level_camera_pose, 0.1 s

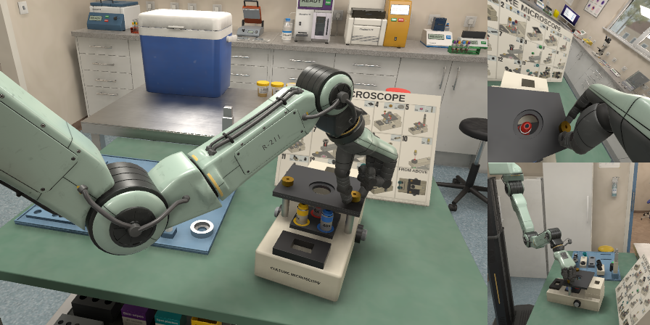R 234 392 655, 1 100 1, 90 -2 44, 10, tips 19 35 149, 21 75 150, 8 54 84, -14 50 75. Camera 561, 1 45 89, 100 -3 0
R559598414501600501590498544010t500500500i500500500m500500500r500500500

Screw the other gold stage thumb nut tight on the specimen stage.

R558598414501600501590498544016t500497500i501504500m500500499
